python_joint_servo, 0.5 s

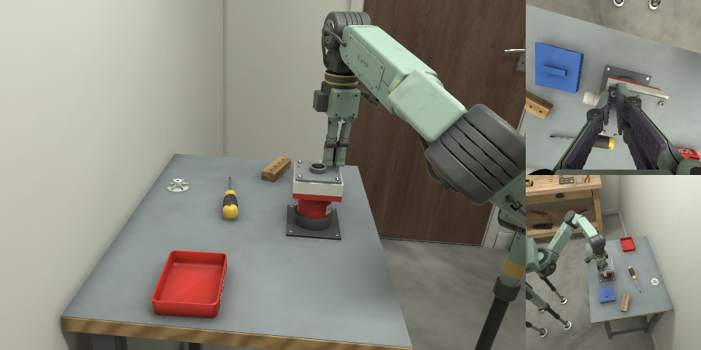R joints -38 117 64 109 55 103 95, 575 -167 140, 0 1 -100, -7 100 1, 8. Torso joints 490. Base. Camera 804 616 473, -10 -90 -43, -99 9 4
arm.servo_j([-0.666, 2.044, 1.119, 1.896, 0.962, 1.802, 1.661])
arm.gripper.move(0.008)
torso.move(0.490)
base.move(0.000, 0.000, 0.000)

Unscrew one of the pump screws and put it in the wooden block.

arm.servo_j([-0.686, 2.043, 1.106, 1.911, 0.950, 1.802, 0.533])
arm.gripper.move(0.006)
